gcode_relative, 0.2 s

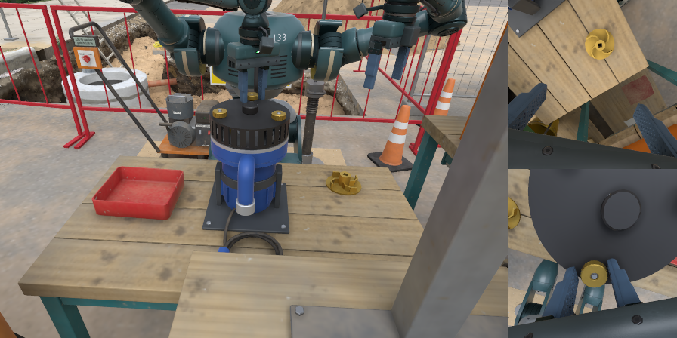R 360 -3 996, 0 -1 -100, 53 -84 0, 38. L 365 295 1051, 0 -1 -100, -69 72 -1, 110. Base. Camera 1110 24 1260, -85 -2 -53, -4 100 3

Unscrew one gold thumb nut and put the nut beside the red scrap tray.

T1 G91 G1 X0.0 Y0.0 Z0.0 A0.2 B-0.3 C-25.6 S38.0
